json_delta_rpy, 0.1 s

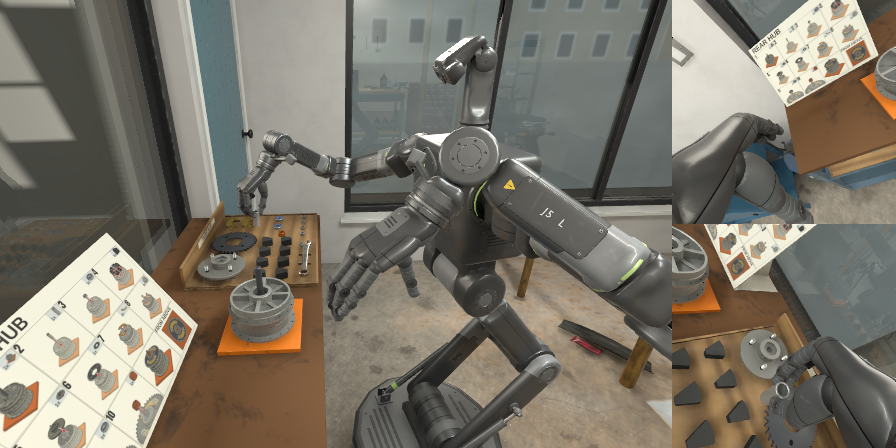R 511 -300 166, 0 0 -100, 90 44 0, 12, tips 15 31 124, 24 57 126, 7 59 125, -10 43 56, -22 42 51. L 358 363 302, 0 0 -100, -100 0 0, 96, tips 15 12 123, 21 -106 124, 4 -106 125, -13 -107 122, -28 -104 102. Base. Camera 511 765 617, -21 -88 -43, -97 23 0

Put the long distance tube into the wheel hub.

{"right": {"position": {"x": 0.6, "y": 25.2, "z": 6.3}, "rotation": {"roll": 0.0, "pitch": 0.2, "yaw": 1.9}, "grip": 0.01}, "left": {"position": {"x": 0.2, "y": 0.3, "z": -0.2}}}
